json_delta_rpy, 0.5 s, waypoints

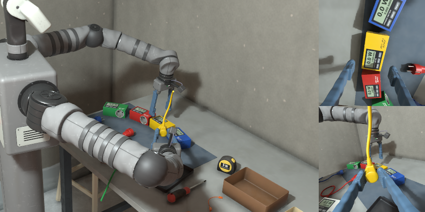R 517 -125 167, 41 91 -6, 91 -41 0, 27. L 670 167 96, -3 11 -99, -98 -20 1, 82. Camera -301 -1463 1089, 45 77 -46, 88 -48 6

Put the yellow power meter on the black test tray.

{"right": {"position": {"x": 0.0, "y": 0.3, "z": 0.1}, "grip": 0.00}, "left": {"position": {"x": -1.3, "y": 3.3, "z": -65.2}}}
